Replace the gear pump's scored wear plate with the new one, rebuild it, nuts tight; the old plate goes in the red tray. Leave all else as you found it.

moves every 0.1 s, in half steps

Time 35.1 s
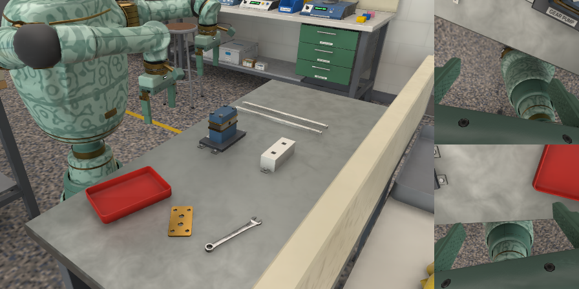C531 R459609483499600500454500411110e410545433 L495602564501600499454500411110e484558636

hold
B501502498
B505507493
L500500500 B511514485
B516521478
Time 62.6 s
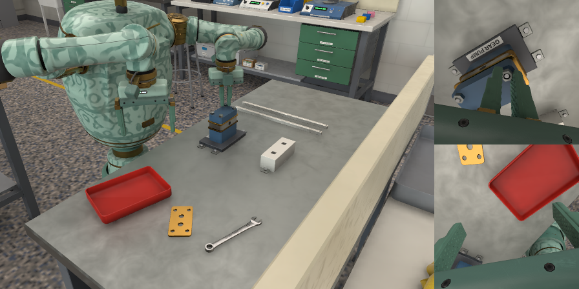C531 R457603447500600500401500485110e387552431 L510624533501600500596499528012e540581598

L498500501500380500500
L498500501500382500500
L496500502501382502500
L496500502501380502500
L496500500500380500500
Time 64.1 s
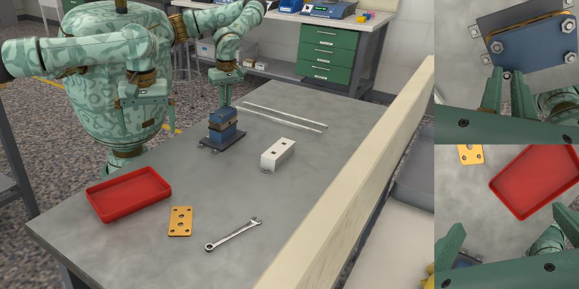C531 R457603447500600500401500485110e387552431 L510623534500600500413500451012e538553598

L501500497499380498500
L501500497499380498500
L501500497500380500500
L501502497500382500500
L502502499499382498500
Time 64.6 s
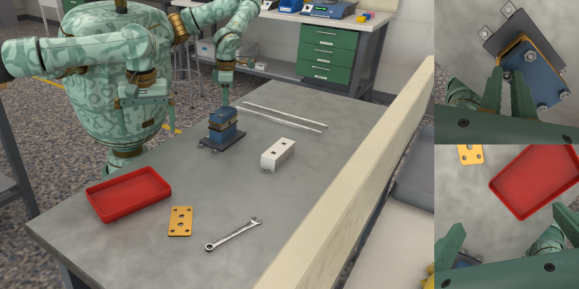C531 R457603447500600500401500485110e387552431 L509623533500600499506499400012e534543597

L502500499501388497500
L502500499502430499500
L502502499500476500500
hold
hold
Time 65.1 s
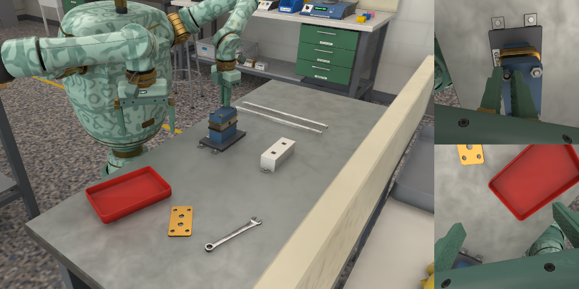C531 R457603447500600500401500485110e387552431 L510623533500600499556499417012e532538595

L502502499499502498513
L502502499499512498500
L500500500500554500500
L498498501500598500500
L499500503500616500500
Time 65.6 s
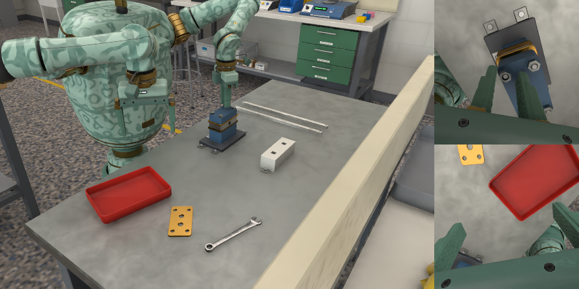C531 R457603447500600500401500485110e387552431 L510623533501600499522499402025e534542596

L499500503500620500500
L500500500500620500500
L500498500500620500500
L498498501500618500500
L498500501500618500500
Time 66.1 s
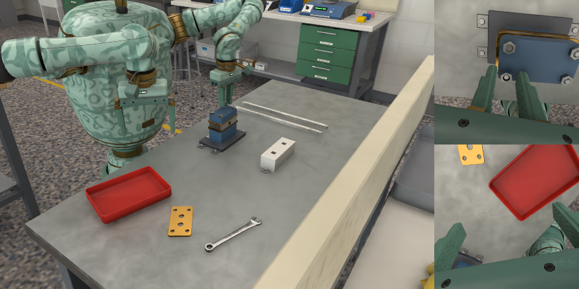C531 R457603447500600500401500485110e387552431 L510623533500600499422500438025e537552598

L498500501500620500500
L500500500500620500500
L500500500500620500500
L498500501500620500500
L498498501500618500500
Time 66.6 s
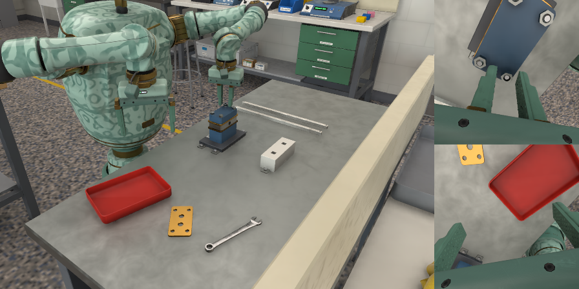C531 R457603447500600500401500485110e387552431 L510624533500600499410500544025e540561599

L498498501500618500500
L498500501500620500500
L498500501500620500500
L500500500500618500500e504540503
L500500500500618500500
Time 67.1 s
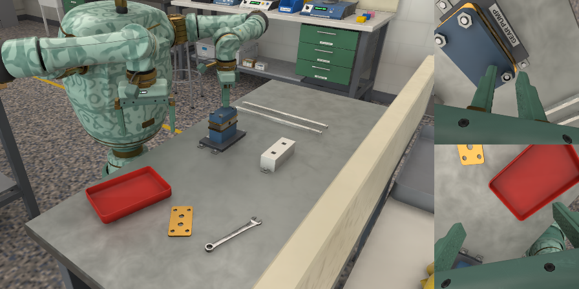C531 R457603447500600500401500485110e387552431 L510623533500600500500500600025e541570599

L498500501500620500500
L498500501500620500500
L500500500500618500500
L500500500498620501500
L498498501498620501500
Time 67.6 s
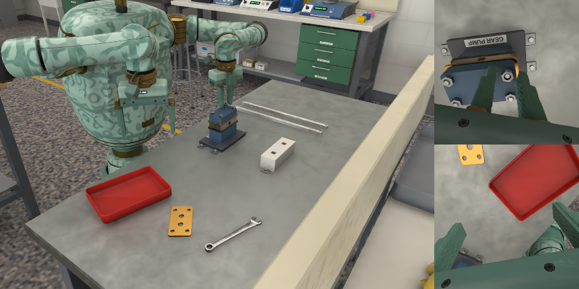C531 R457603447500600500401500485110e387552431 L510623533500600500590500544025e540579598

L498498501500620500500e497540495
L500500500500620500500
L500500500500618500500
L498500501500618500500
L498500501499612498475
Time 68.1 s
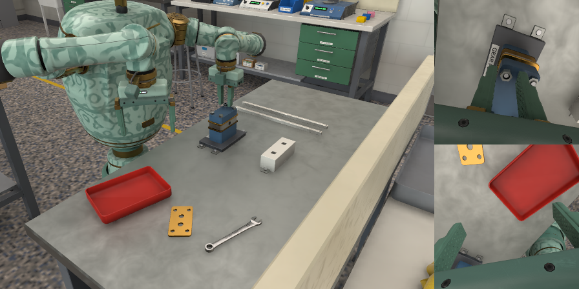C531 R457603447500600500401500485110e387552431 L510623533500600499579499438025e539589596

L498500501500570500500
L500500500500524500500
hold
L500500500500490500500
L500500500500450500500e503490501
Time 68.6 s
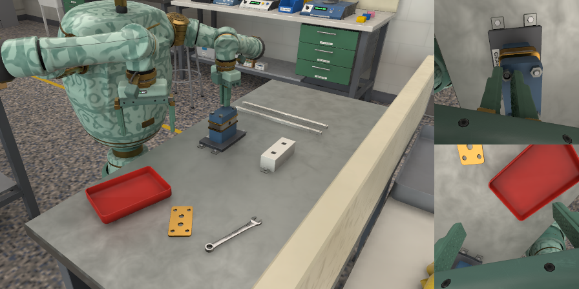C531 R457603447500600500401500485110e387552431 L509623533500600499558499419012e539591596

L500500500500406500500
L501500502500384500500
L501500502500380500500
L499500503502380499500
L499500503502380499500e504466503
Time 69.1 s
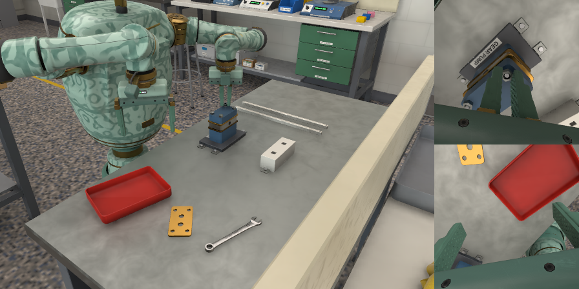C531 R457603447500600500401500485110e387552431 L510623533501600499600499506012e540582598

L498500501500380500500
L498500501500380500500
L496500502501380502500
L496500502501380502500
L496500502501382502500
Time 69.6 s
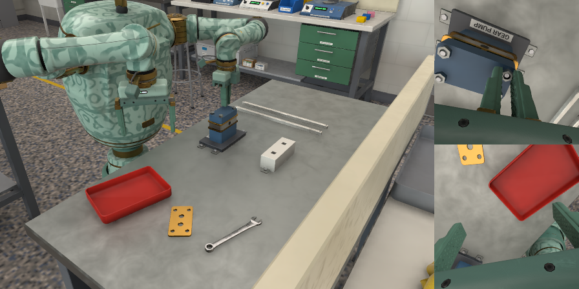C531 R457603447500600500401500485110e387552431 L510623533501600499538500593012e541573599

L496500500500382500500
L496500500500380500500
L497500499501380502500
L497500499501380502500
L497500499500380500500
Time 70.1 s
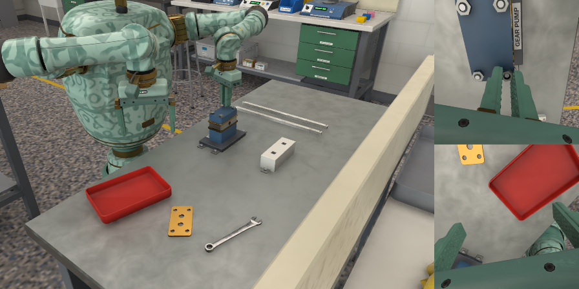C531 R457603447500600500401500485110e387552431 L510623534500600500433501574012e540563599

L496500497500380500500
L498500496500380500500
L498500496500380500500
L498500496500380500500e496474500
L499500498500382500500
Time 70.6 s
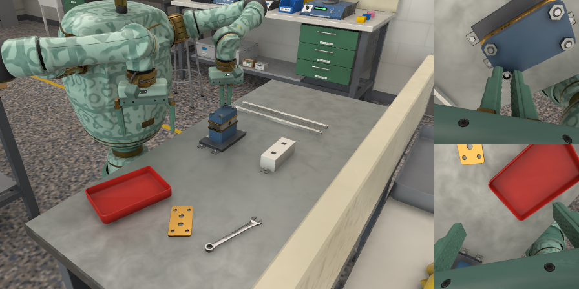C531 R457603447500600500401500485110e387552431 L510623534500600500404500472012e538555599

L501500497499382498500
L501500497499380498500
L501500497499380498500
L501500497500380500500
L502500499500380500500
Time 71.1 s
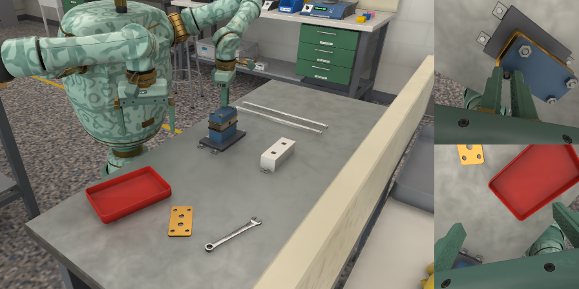C531 R457603447500600500401500485110e387552431 L509623533500600500484500401012e535545597

L502500499499380498500
L502500499501390497500
L502500499502430499500
hold
hold
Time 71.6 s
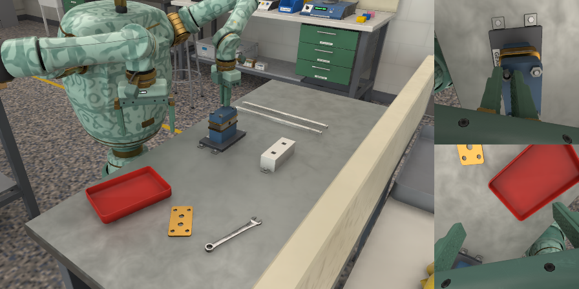C531 R457603447500600500401500485110e387552431 L509623533500600500557500418012e532538595

hold
L503500501499502498513
L503500501499512498500
L500500500500554500500
L497500499500598500500
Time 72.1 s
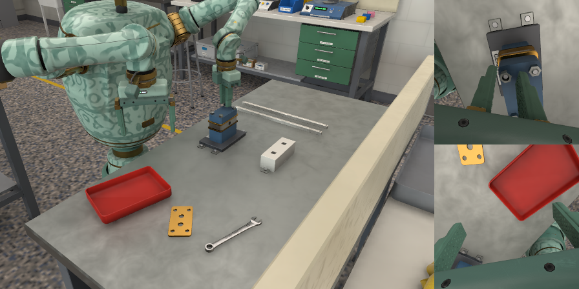C531 R457603447500600500401500485110e387552431 L510623533501600499542499409025e533539596

L498500501500616500500
L498500501500620500500
L500500500500620500500
L500500500500620500500
L498498501500618500500
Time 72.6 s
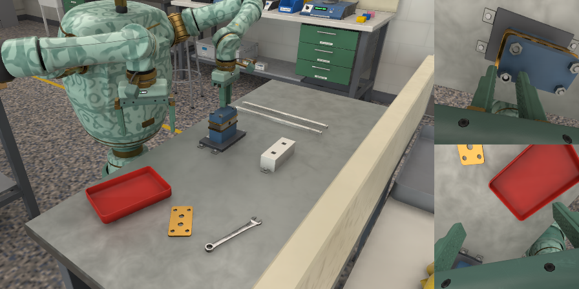C531 R457603447500600500401500485110e387552431 L510623533501600499438500422025e537549598

L498498501500620500500
L498500501500620500500
L500500500500620500500
L501500502500620500500
L498500501500620500500
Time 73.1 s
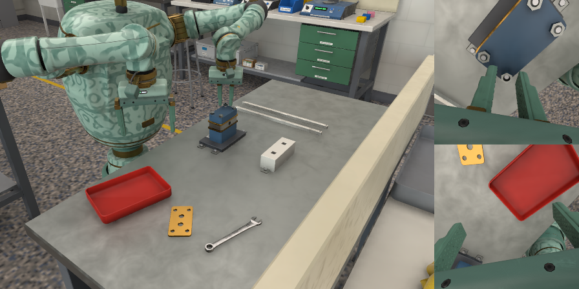C531 R457603447500600500401500485110e387552431 L510623533500600499403501522025e539559599

L498500501500618500500
L498498501500618500500
L498498501500620500500
L498500501500620500500
L500500500500618500500e504540498
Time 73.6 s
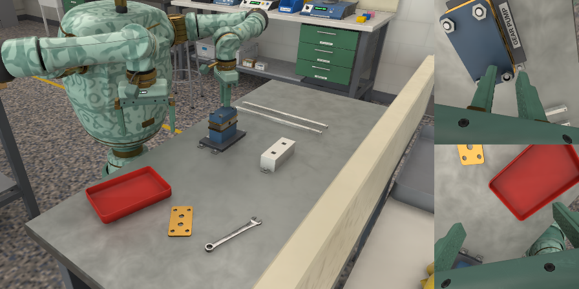C531 R457603447500600500401500485110e387552431 L510623533500600500477500597025e540567599

L500500500500618500500
L498500501500620500500
L498500501500620500500
L499500503500620500500
L500500500500620500500
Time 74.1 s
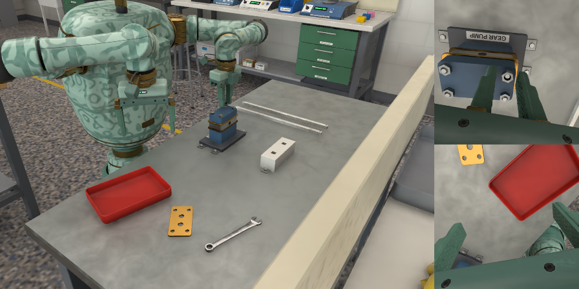C531 R457603447500600500401500485110e387552431 L510623533500600500578500563025e541577598

L500498500500620500500
L500498500500618500500
L498500501500618500500e495544494
L498500501500620500500
L498500501500620500500
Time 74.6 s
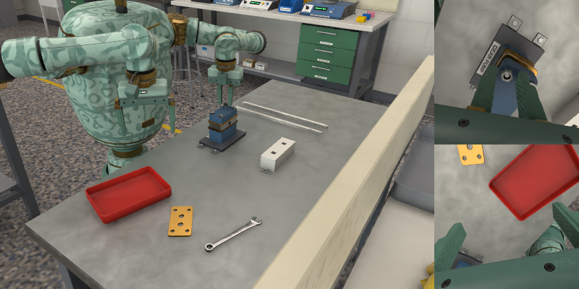C531 R457603447500600500401500485110e387552431 L510623533501600500590499457025e539587597

L498500501500610500475
L500500500500568500500
L500500500500524500500
L500500500500504500500
L500500500500492500500
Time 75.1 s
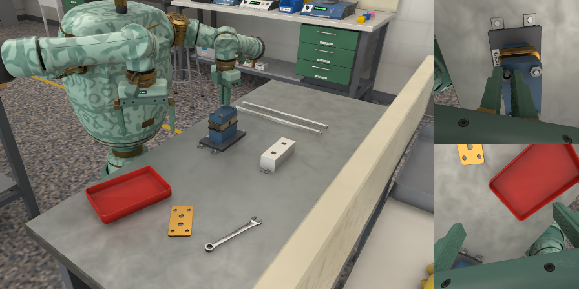C531 R457603447500600500401500485110e387552431 L510623533501600499556499417012e539592596

L500500500500450500500
L500500500500404500500
L500500500500384500500e506468508
L500500500500380500500
L498500501500380500500
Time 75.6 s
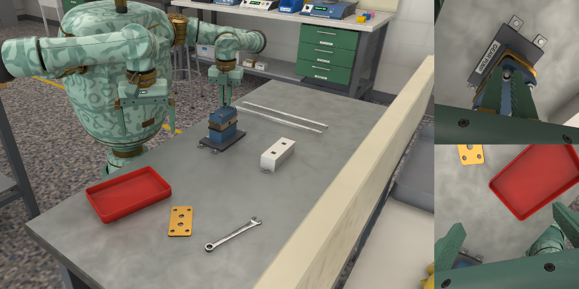C531 R457603447500600500401500485110e387552431 L510623533501600499599499484012e540584597

L498500501500380500500
L498500501500380500500
L498500501500380500500
L498500501500382500500
L498500501501382502500e500472504
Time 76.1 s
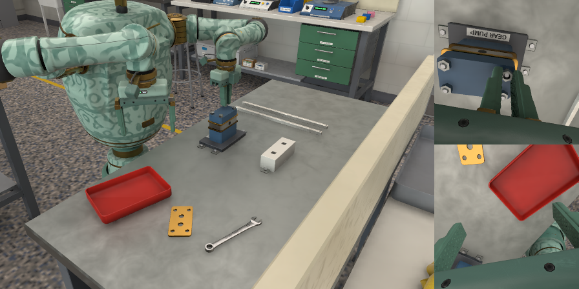C531 R457603447500600500401500485110e387552431 L510623533501600499558500582012e541574599

L498500501501380502500
L497500499500380500500
L497500499500380500500
L497500499500380500500
L497500499500380500500
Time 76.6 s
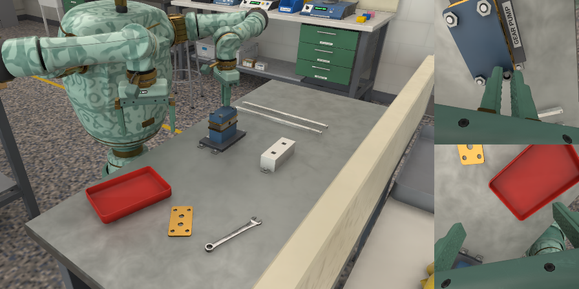C531 R457603447500600500401500485110e387552431 L510623534501600499451501587012e540565599

L497500499500380500500
L497500499501382502500
L498500496501382502500
L498500496500380500500
L499500498499380498500
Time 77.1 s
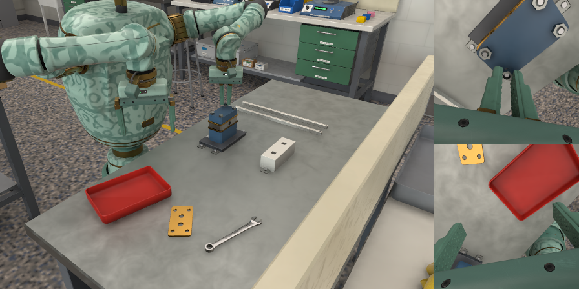C531 R457603447500600500401500485110e387552431 L510623534500600500400500494012e539556599

L499500498500380500500
L501500497500380500500
L501500497499380498500
L501498497499380498500
L501496497500380500500
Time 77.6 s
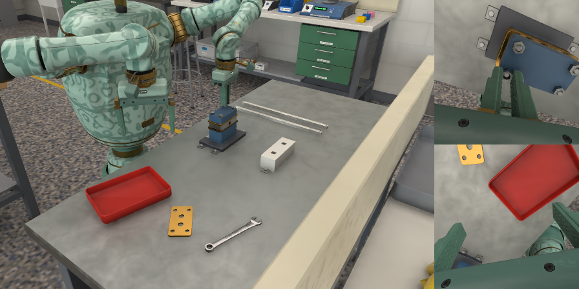C531 R457603447500600500401500485110e387552431 L510623533500600499463500407012e536546597

L502496499500380500500e486466494
L502494499499382498500
L502492499501390497500
L502492499501430497500
L500494500500474500500
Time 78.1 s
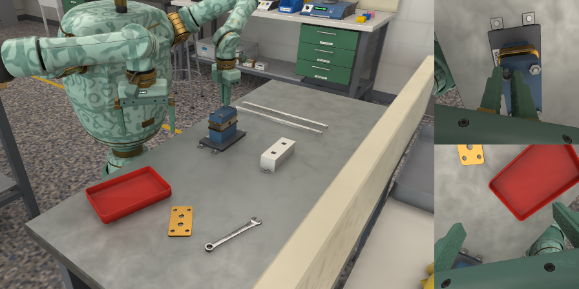C531 R457603447500600500401500485110e387552431 L510622533501600499555499417012e531537595

L500498500500496500500
hold
L499496503500504500500
L505484509500520500500
L512472519500542500500
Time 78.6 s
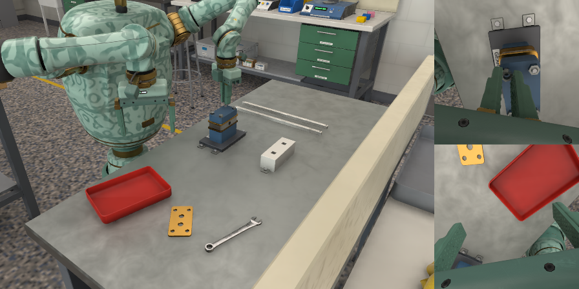C531 R457603447500600500401500485110e387552431 L510620534501600499552499414012e531537597

L527480538500570500500
L539496556500592500500
L545504564500602500500
L548508565500606500500
L546514562502606499500
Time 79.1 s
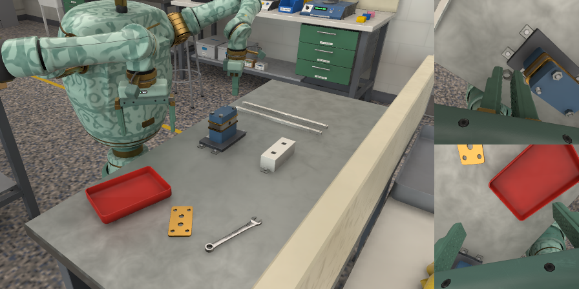C531 R457603447500600500401500485110e387552431 L521619548500600498472498404012e534549618

L543522561502604499500
L540538554500606500500
L532554544499606498500
L523566531501604497500
L512572519501606497500
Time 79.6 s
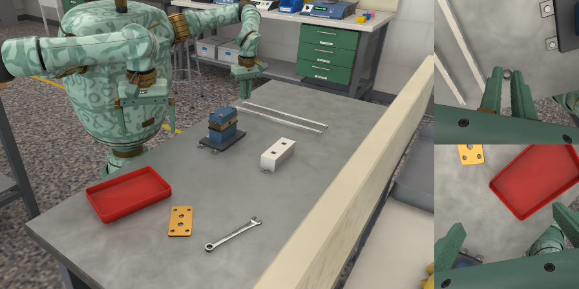C531 R457603447500600500401500485110e387552431 L530631561500600499404500470012e533564633

L506576508500606500500
L502576504498602501500
L498564501497586499500
L498550501499564498500e505516488
L500538500500536500500
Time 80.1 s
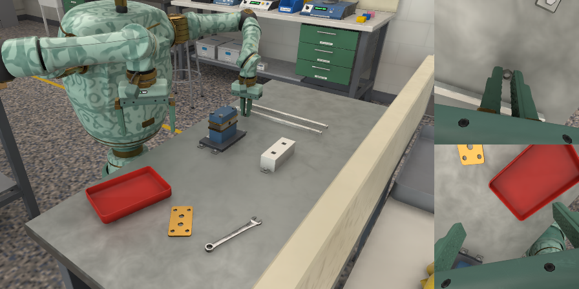C531 R457603447500600500401500485110e387552431 L531649562500600499414500551012e534573631

L500526500500514500500
L498512501
hold
hold
hold
L498502501500498500513
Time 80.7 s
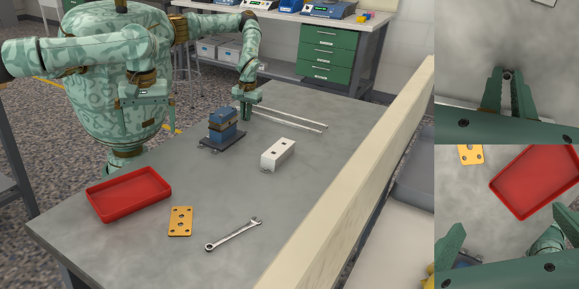C531 R457603447500600500401500485110e387552431 L531652562500600499417500556012e534574630

hold
L500502500
hold
hold
hold
L500480500500516500500
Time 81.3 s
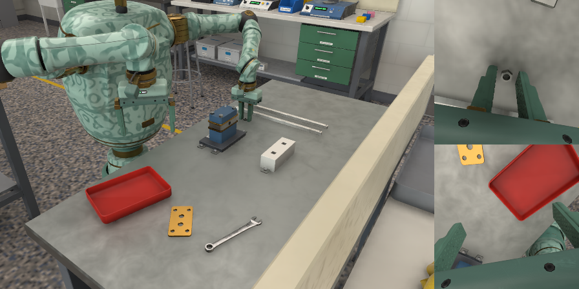C531 R457603447500600500401500485110e387552431 L531652562500600500418500557025e534574630

L500458500500538500500
L500438500500566500500
L497428499500590500500
L495424494500600500500
L491424487500604500500
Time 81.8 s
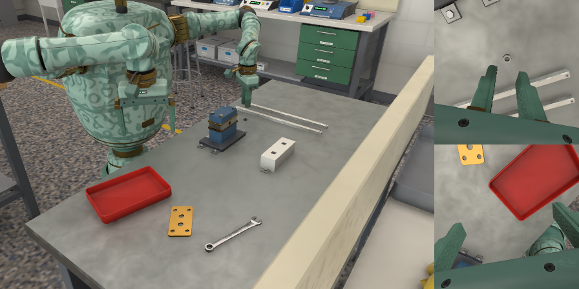C531 R457603447500600500401500485110e387552431 L530635561501600499478501597025e533570633

L487430475500604500500
L481438465501604502500e514472466
L473450453501604502500e518474448
L470460443500602500500e519480438
L466474436500602500500e520490426
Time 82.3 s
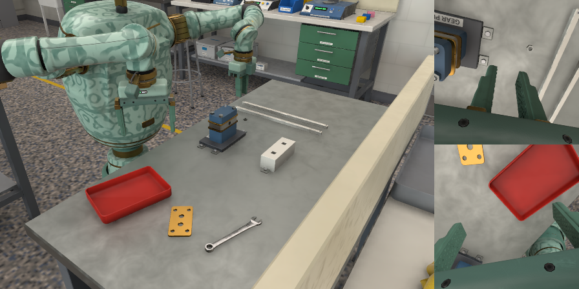C531 R457603447500600500401500485110e387552431 L524620549500600500568500573025e537564622

L464486435500604500500e518500423
L463494434500604500500e514504420
L465494433500602500500
L464494431498602501500
L464496431498604501500
